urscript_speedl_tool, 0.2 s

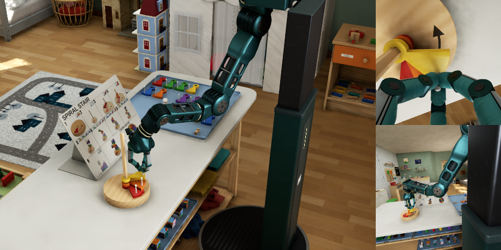R -165 1211 1662, 0 100 -1, 99 0 13, 0, tips 0 -7 151, 5 3 152, -8 5 151. Base. Camera 1327, 0 52 85, 100 -1 0

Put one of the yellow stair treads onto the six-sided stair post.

speedl(in_tool([0.001, 0.001, 0.033, 0.00, 0.00, 0.00]), a=5)
rq_move(255)
set_thumb([0.000, 0.000, 0.000])
set_index([0.000, 0.000, 0.000])
set_middle([0.000, 0.000, 0.000])
set_base([0.000, 0.000, 0.00])
